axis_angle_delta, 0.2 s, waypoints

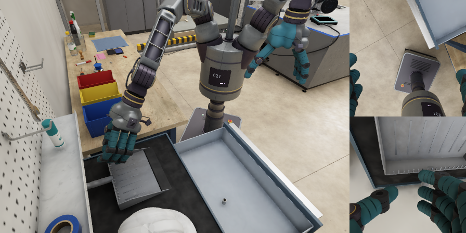R 1088 -291 1073, 54 -28 -79, 63 76 16, 41, tips 0 -35 231, 37 34 234, 0 34 234, -37 34 234. L 539 291 1266, 0 0 -100, 29 -96 0, 202, tips 0 120 232, 37 -117 234, 0 -117 234, -37 -117 234. Camera 1485 150 1741, -70 -26 -66, -35 94 0

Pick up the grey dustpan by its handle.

right position: -2.4 -0.2 0.0; rotation: 0.81 0.59 0.00 9.6; gripper: 3.9; thumb: 0.0 -0.1 0.1; index: 0.0 0.0 0.0; middle: 0.0 0.0 0.0; ring: 0.0 0.0 0.0
left position: 0.0 -0.1 0.1; rotation: 0.71 -0.70 0.10 0.1
